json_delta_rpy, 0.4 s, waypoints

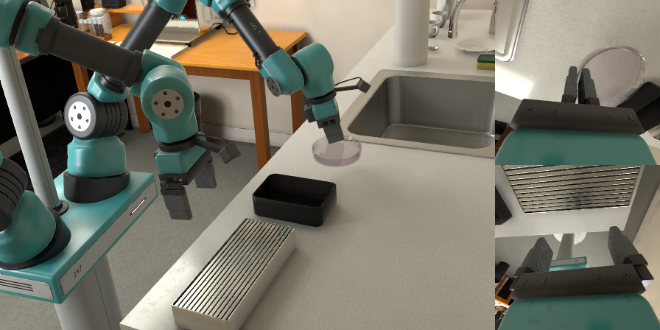R 539 -250 181, 9 0 -100, 0 -100 0, 94. L 674 241 72, 25 7 -97, 28 -96 0, 7. Camera 987 -1039 715, -35 81 -47, 93 35 -10

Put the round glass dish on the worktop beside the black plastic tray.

{"right": {"position": {"x": 0.2, "y": -0.1, "z": -0.2}}, "left": {"position": {"x": -24.4, "y": 25.2, "z": -44.2}, "rotation": {"roll": 0.3, "pitch": -0.3, "yaw": 0.5}, "grip": 0.00}}
